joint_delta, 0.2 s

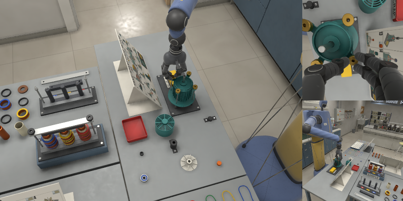R joints 93 57 -114 109 -69 -6 151, 675 -392 196, 1 0 -100, 99 -17 1, 9, tips 0 -19 177, 15 14 179, -15 12 179. Torso joints 903. Base. Camera 1033 484 1357, -15 -54 -83, -96 27 0

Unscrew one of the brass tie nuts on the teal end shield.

R512499482500511507284491t500509497i500497498m500498498
